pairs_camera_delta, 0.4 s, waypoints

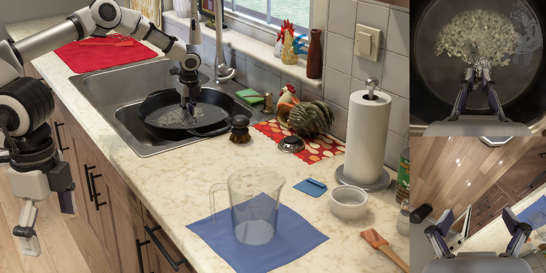R -242 152 806, 5 89 46, 28 -46 84, 96. L -60 -86 1795, -5 78 62, 83 -31 46, 15. Camera 759, -5 -88 -46

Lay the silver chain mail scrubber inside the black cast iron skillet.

R: position x=+0 y=+0 z=+0 rotation rx=+0.0 ry=+0.0 rz=-0.1 | L: position x=+0 y=+0 z=+0 rotation rx=+0.0 ry=+0.1 rz=+0.0 grip=+26
